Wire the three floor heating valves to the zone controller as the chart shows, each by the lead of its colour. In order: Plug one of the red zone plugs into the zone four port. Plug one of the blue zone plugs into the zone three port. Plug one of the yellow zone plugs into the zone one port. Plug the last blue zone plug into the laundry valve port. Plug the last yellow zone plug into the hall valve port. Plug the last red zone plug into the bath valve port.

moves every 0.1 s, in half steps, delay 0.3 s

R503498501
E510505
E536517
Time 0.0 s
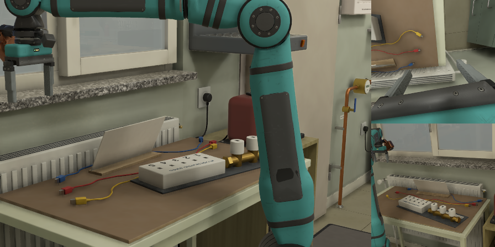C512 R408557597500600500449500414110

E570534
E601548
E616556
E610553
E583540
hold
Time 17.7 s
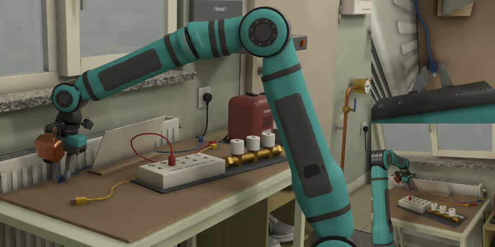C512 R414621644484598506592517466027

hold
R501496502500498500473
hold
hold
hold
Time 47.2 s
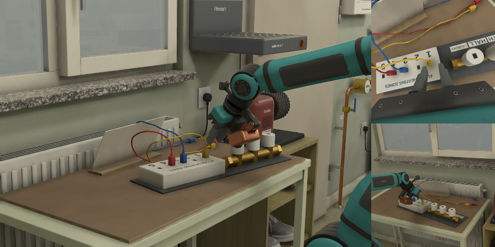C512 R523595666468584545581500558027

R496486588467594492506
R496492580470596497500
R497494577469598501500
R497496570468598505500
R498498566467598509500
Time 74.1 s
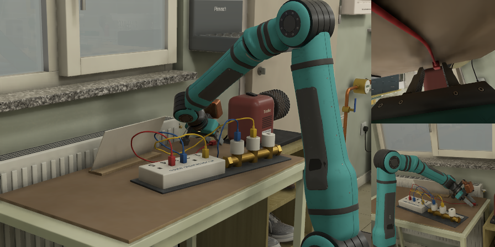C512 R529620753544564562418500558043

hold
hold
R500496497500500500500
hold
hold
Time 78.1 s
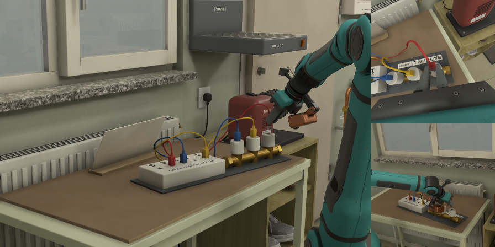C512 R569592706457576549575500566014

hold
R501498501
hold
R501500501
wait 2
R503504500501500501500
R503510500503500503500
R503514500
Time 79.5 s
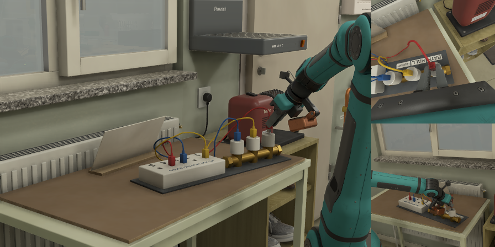C512 R569595706456575550575500566014

R501514501
R503516500
hold
hold
hold
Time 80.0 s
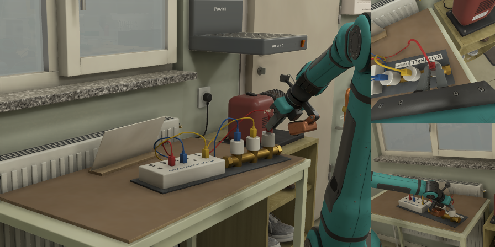C512 R569597706456574550575500566014

hold
R501514501
R500520503
R499524504
R499526504
R499526504
hold
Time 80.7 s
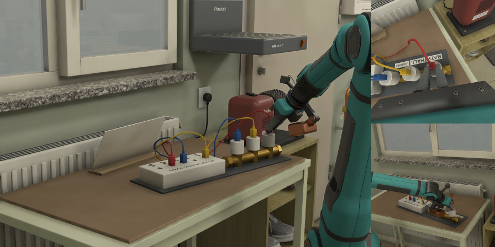C512 R569598706455573551575500566014

R500512503
R501504501
R501500501
R503498500
hold
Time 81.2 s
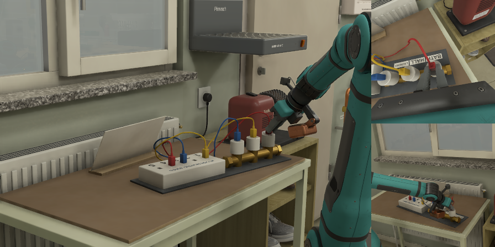C512 R569599706455574551575500566014

hold
hold
R503496500500500500513
hold
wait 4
R501498499
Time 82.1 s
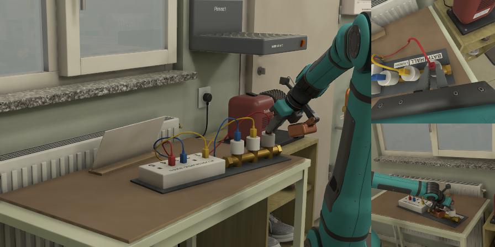C512 R569599706456575550575500566014

hold
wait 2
R507490493
R513476485499500499500
R528448469490500491500
R540420455478500480500
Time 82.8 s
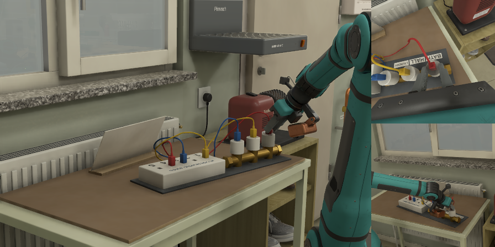C512 R569599706456575550575500566027

R540396458466500469500
R531384468458500463500
R512390492461500465500
R498406509469502472500
R490434515
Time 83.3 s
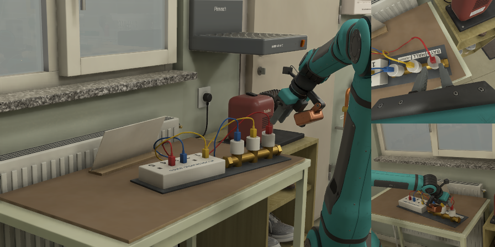C512 R574586700464584541575500566027

R490460515490500491500
R493480508
hold
hold
hold
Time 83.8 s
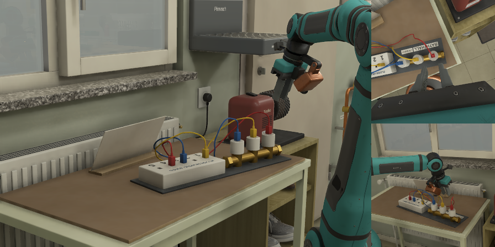C512 R574572701478594526575500566027

hold
hold
hold
hold
hold
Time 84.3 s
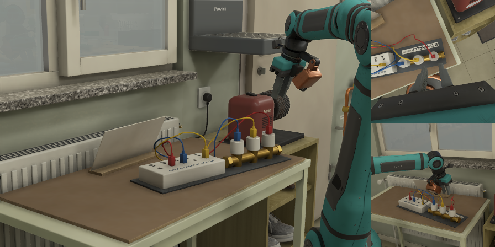C512 R574571701478594525575500566027

hold
hold
hold
hold
hold
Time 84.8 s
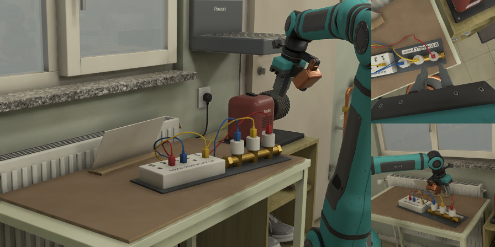C512 R574571701478594525575500566027

done
